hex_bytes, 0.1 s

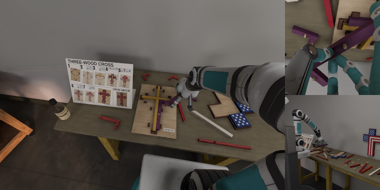R 216 580 459, 2 90 43, -55 -35 76, 8, tips 0 -11 145, 90 -29 145, 7 11 146, -7 11 146, -90 -29 145. Base. Camera 705, 0 80 61, 100 0 0

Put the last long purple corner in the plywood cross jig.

8DB8697F085E89A6C3FFF800800800800800800800800800800800800800800800800800800
